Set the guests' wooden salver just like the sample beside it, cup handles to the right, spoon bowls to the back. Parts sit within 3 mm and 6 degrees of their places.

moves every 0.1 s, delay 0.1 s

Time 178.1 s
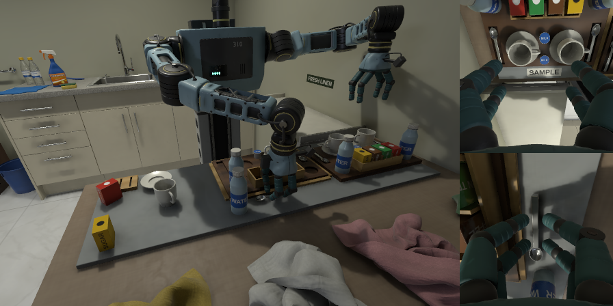C527 R529598378496599512530513405015t518484631i519515631m481515631r481485631e465529407 L614551440500600500403500474079t519548631i519453632m481452631r481548631e619510516

R498505501t500502500m500499500r500501499
R498503502496500499500t500503499i500496499m500495499r500506498
R498501503494500498500t500503500i500498500m500497500r500503500
R498500504494500498500t500502499i500496499m500496499r500505499
R498499503t500501501i500499501m500500501r500499501
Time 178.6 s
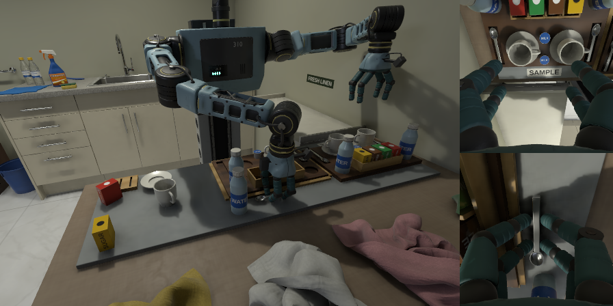C527 R529599378497600507530507405009t518487631i519512630m481512630r481489631e461530406 L614551440500600500403500474079t519548631i519453632m481452631r481548631e619510516

Rt500502499i500497499m500496499r500503499
Rt500503499i500495498m500494498r500506498
Rt500505498i500492497m500491497r500509497
Rr500508497
R499497500i500494498m500493497
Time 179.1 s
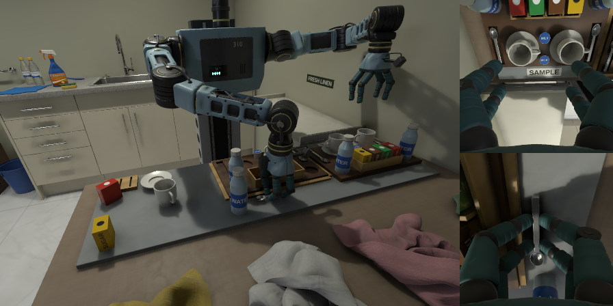C527 R529599378498600506530506405005t518489630i519510630m481510630r481490630e461530406 L614551440500600500403500474079t519548631i519453632m481452631r481548631e619510516

R499494500
R499489499
R499485498
R500484497
R500486497
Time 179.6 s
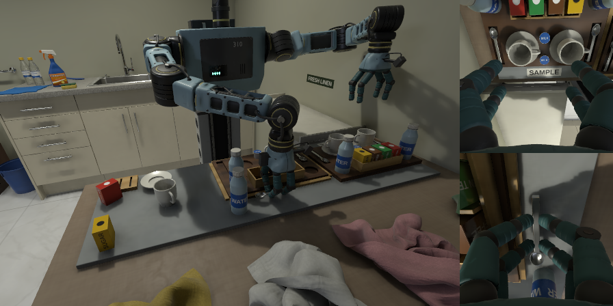C527 R529595377498600506530506405005t518490630i519510630m481510630r481490630e461528405 L614551440500600500403500474079t519548631i519453632m481452631r481548631e619510516

R500491499
R499495500
hold
hold
hold
R499488501
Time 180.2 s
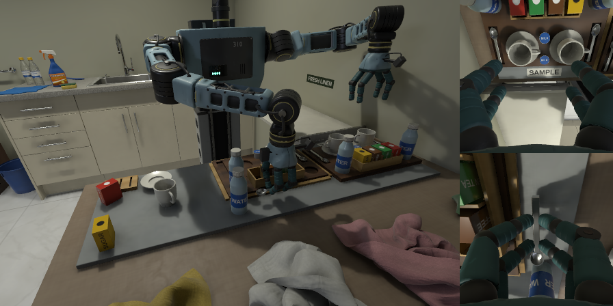C527 R529593377498600506530506405005t518490630i519510630m481510630r481490630e461527405 L614551440500600500403500474079t519548631i519453632m481452631r481548631e619510516

R499474501
R499454501500499500500e497478496
R498441502500497500500e497470495
R494436506500489499500
R489440512500480499500
